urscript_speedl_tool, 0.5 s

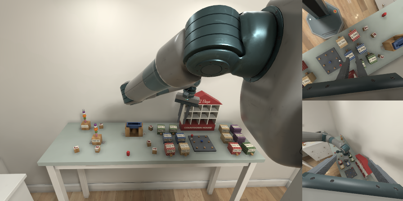R 456 64 752, -69 65 32, 52 13 85, 128. L 202 499 775, -11 99 -3, -95 -10 31, 23. Base. Camera 662, 2 43 90, 100 -4 0

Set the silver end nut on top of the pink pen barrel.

speedl(in_tool([-0.001, 0.000, -0.001, 0.00, 0.00, 0.00]), a=5) # right
rq_move(0) # right
speedl(in_tool([-0.052, -0.133, 0.103, 0.16, -0.07, -0.51]), a=5) # left
rq_move(209) # left
set_base([0.000, 0.000, 0.000])
